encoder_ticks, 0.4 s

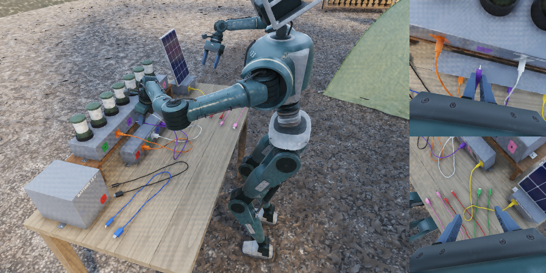R joints 106 83 -104 114 109 -68 -38, 417 -310 226, 20 43 -88, 91 -42 0, 75. L joints 82 40 -88 89 67 -73 53, 584 201 148, 37 1 -93, 1 -100 0, 11. Torso joints 419. Base. Camera -26 1058 813, 27 -75 -61, -95 -31 -5
3248,2992,867,3341,3292,1277,1618,75,2984,2505,1044,3066,2809,1215,2649,11,419,0,0,2048

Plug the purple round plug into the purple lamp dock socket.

3249,2992,868,3341,3292,1277,1619,75,2977,2484,1046,3020,2813,1230,2615,0,419,0,0,2048
